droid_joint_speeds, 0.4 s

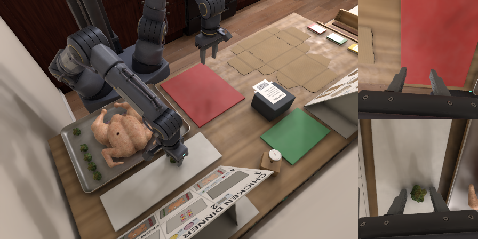R joints -30 62 -26 62 3 64 94, 593 -44 25, 0 -1 -100, -98 -19 0, 47. L joints -44 0 -53 115 -22 64 0, 341 314 137, 0 0 -100, 0 -100 0, 49. Torso joints 492. Base. Camera 904 -173 742, -50 28 -82, 56 82 -7

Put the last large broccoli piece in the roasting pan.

[0.00, 0.01, 0.00, 0.00, 0.00, -0.01, 0.00, 0.62, 0.00, 0.00, 0.00, 0.00, 0.00, 0.00, 0.00, 0.56, 0.000, 0.000, 0.000, 0.000]
